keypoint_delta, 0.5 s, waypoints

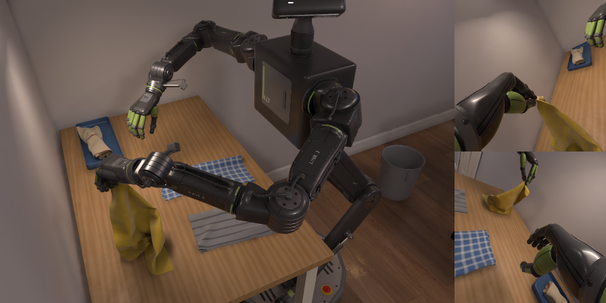R -307 724 1077, -13 96 -24, -43 -27 -86, 44, tips 15 18 124, 21 77 126, 4 77 126, -12 76 122, -28 78 109. L -326 659 747, -39 89 23, 78 45 -44, 0, tips 14 -43 125, 22 -53 126, 4 -47 124, -13 -48 121, -28 -49 109. Base. Camera 1672, -2 60 80, 100 4 0

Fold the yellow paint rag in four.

R499499508501499500503505508t500500500i500500500m500500500r500500500l500500500 L477549540506502500506502500t502482493i498512495m500503499r500500500l500500500 B500500500
